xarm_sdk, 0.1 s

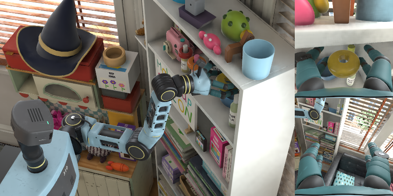R 323 -338 1405, 56 82 -11, 81 -52 26, 112, tips 19 -66 131, 19 66 131, -19 66 131, -19 -66 131. L 598 363 1663, 80 57 -16, 58 -81 0, 95, tips 19 55 131, 19 -56 131, -19 -46 131, -19 46 132. Camera 735 -711 2695, -25 65 -72, 95 30 -6
right.set_servo_cartesian([323.5, -338.4, 1404.6, 112.4, -73.4, 124.4])
right.set_gripper_position(850)
right.move_thumb(18.6, -65.8, 131.2)
right.move_index(18.6, 65.7, 131.2)
right.move_middle(-18.6, 65.7, 131.2)
right.move_ring(-18.6, -65.7, 131.2)
left.set_servo_cartesian([597.8, 363.5, 1663.1, 180.0, -80.9, 35.6])
left.set_gripper_position(721)
left.move_thumb(18.6, 55.5, 131.0)
left.move_index(18.6, -55.5, 131.1)
left.move_middle(-18.6, -45.5, 131.4)
left.move_ring(-18.6, 46.2, 131.5)

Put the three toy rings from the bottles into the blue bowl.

right.set_servo_cartesian([323.5, -338.4, 1404.7, 112.2, -73.5, 124.6])
left.set_servo_cartesian([571.1, 385.2, 1640.8, 180.5, -78.1, 35.6])
left.set_gripper_position(728)
left.move_thumb(18.6, 55.6, 131.0)
left.move_index(18.6, -56.3, 131.0)
left.move_middle(-18.6, -35.3, 131.5)
left.move_ring(-18.6, 35.6, 131.6)
